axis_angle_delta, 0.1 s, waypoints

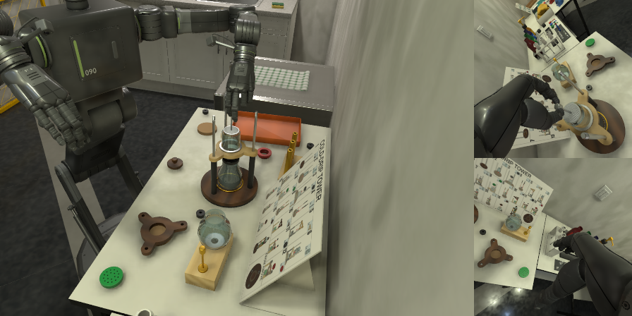R 398 -269 409, 0 0 -100, 97 26 0, 96, tips 15 -12 123, 21 106 124, 4 106 125, -13 107 122, -28 104 102. L 456 185 303, 3 -2 -100, -55 83 -3, 22, tips 22 -39 124, 23 -63 124, 4 -88 126, -10 -40 66, -21 -39 60. Base. Camera 1048 -465 803, -52 60 -61, 73 68 4

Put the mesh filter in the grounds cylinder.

right position: 0.0 0.0 0.0; rotation: 0.80 -0.57 -0.17 0.2
left position: 0.0 0.0 -0.5; gripper: 0.7; thumb: 0.1 -0.8 -0.2; index: -0.1 0.7 -0.2; middle: 0.0 0.0 0.0; ring: 0.0 0.0 0.0; little: 0.0 0.0 0.0
base: 0.0 0.0 0.0
